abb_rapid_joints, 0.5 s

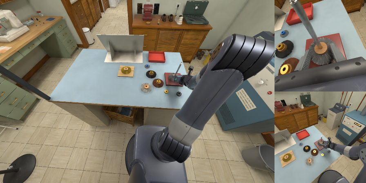R joints 26 37 106 115 30 42, 575 -140 922, 81 11 -58, 12 -99 -1, 56. Torso joints 478. Base. Head 4 56. Camera 12 158 1492, 56 4 -83, 7 -100 0
MoveAbsJ [26.2,37.5,106.4,114.5,30.0,42.1], vmax, fine, tool0;
g_MoveTo 56.1;
Set_torso [478.2];
Set_base [0.0,0.0,0.0];
Set_head [3.9,56.0];

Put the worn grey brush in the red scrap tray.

MoveAbsJ [24.6,41.4,103.1,117.6,29.4,40.0], vmax, fine, tool0;
g_MoveTo 52.7;
Set_base [0.1,0.0,0.0];
Set_head [3.8,55.9];
